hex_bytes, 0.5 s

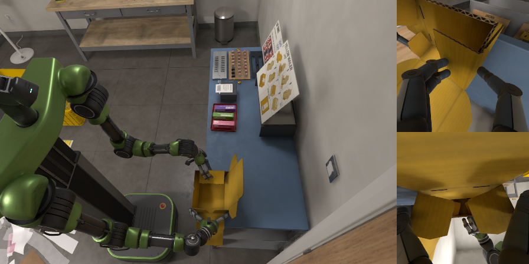R -56 1325 376, 4 54 84, -100 0 4, 126, tips 0 -103 127, 12 101 130, -12 102 128. L -52 1274 562, 43 76 -48, 6 51 86, 51, tips 0 35 145, 12 -35 147, -12 -31 147. Base. Camera 2155, -7 83 55, 100 9 0

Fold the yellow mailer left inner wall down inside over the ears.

7E27FD8348008008000008008008008007B282F8008008008008008008008008009D8800800800800800800800800800800800800
